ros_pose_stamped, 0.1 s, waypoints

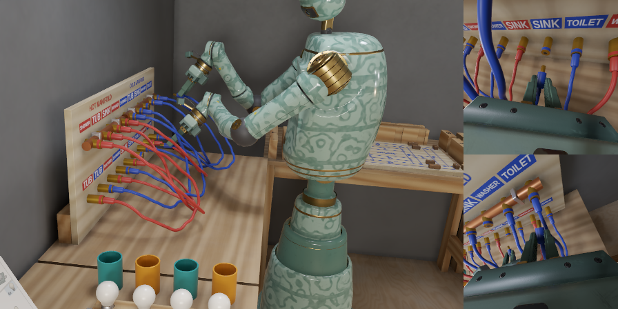R 564 -182 1099, 57 10 -81, -14 -96 -22, 15. L 561 26 953, 64 34 -69, 7 -92 -39, 15. Base. Camera 215 1594 1460, 7 -95 -32, -99 -10 6
right_pose: {position: {x: 0.5643, y: -0.1824, z: 1.0987}, orientation: {x: -0.947, y: 0.102, z: -0.294, w: 0.085}}
right_gripper: {position: 0.0153}
left_pose: {position: {x: 0.5610, y: 0.0265, z: 0.9533}, orientation: {x: -0.919, y: 0.034, z: -0.338, w: 0.198}}
left_gripper: {position: 0.0153}
base: {forward: 0.0000, left: 0.0000, turn_left: 0.000}

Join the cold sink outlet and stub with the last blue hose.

right_pose: {position: {x: 0.5889, y: -0.1595, z: 1.1122}, orientation: {x: -0.956, y: 0.045, z: -0.271, w: 0.101}}
right_gripper: {position: 0.0003}
left_pose: {position: {x: 0.5917, y: 0.0381, z: 0.9169}, orientation: {x: -0.922, y: 0.041, z: -0.333, w: 0.194}}
left_gripper: {position: 0.0003}
base: {forward: -0.0002, left: 0.0001, turn_left: 0.000}
